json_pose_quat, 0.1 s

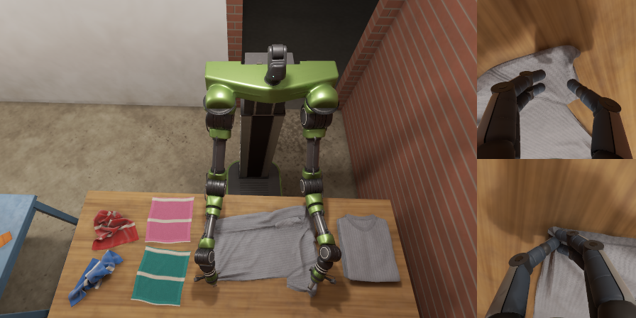R 747 -279 811, 8 0 -100, -94 -34 -7, 0, tips 0 -4 145, 12 6 148, -12 6 145. L 763 234 864, 21 0 -98, 80 -57 17, 33, tips 0 25 145, 12 -25 147, -12 -25 147. Base. Camera 798 -151 2293, -46 1 -89, 1 100 0
{"right": {"position": [0.747, -0.279, 0.811], "rotation": [0.022, -0.818, 0.573, -0.031], "gripper": 0.000, "thumb": [0.000, -0.004, 0.145], "index": [0.012, 0.006, 0.148], "middle": [-0.012, 0.006, 0.145]}, "left": {"position": [0.763, 0.234, 0.864], "rotation": [0.050, 0.881, 0.461, 0.094], "gripper": 0.033, "thumb": [0.000, 0.025, 0.145], "index": [0.012, -0.025, 0.147], "middle": [-0.012, -0.025, 0.147]}, "base": [0.000, 0.000, 0.000]}

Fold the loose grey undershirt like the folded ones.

{"right": {"thumb": [0.000, 0.021, 0.129], "index": [0.012, -0.017, 0.135], "middle": [-0.012, -0.010, 0.137]}, "left": {"position": [0.790, 0.219, 0.846], "rotation": [0.052, 0.846, 0.523, 0.088], "middle": [-0.012, -0.026, 0.147]}}
